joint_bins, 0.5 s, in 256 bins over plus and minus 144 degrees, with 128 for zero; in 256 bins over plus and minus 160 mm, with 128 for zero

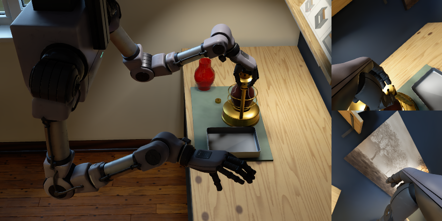R joints -11 2 130 156 42 -163, 505 -221 301, 65 -25 -72, 72 -12 69, 96, tips 15 -12 123, 26 105 124, 5 106 125, -16 106 122, -40 102 103. L joints 16 18 103 18 -81 3, 553 360 232, 0 -2 -100, -100 2 0, 20, tips 15 -29 124, 22 -64 125, 5 -65 125, -11 -40 60, -27 -37 55. Torso joints 571. Base. Camera 430 -1086 1230, -10 78 -62, 99 11 -2

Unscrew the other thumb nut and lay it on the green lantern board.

128 128 128 128 128 128 255 128 128 128 128 128 128 128 128 128 128 128 128 128 128 128 128 131 128 137 128 120 61 127 138 130 128 122 129 128 123 130 128 128 130 128 128 129 128 128 128 128
